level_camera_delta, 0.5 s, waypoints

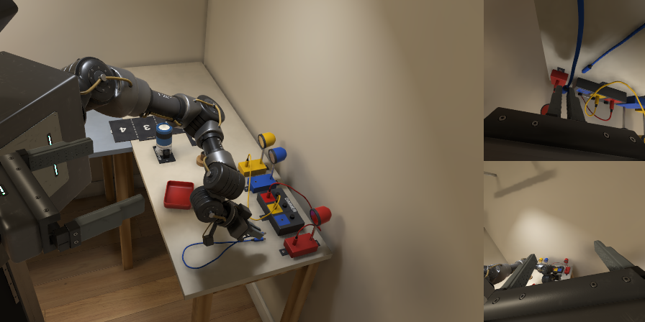R -115 343 369, 76 7 65, 65 -1 -76, 110. L 157 932 819, 73 66 18, -34 12 93, 11. Base. Camera 1022, 8 63 77, 99 -12 0

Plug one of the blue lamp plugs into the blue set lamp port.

R500500500 L451452573459457490489 B500500500
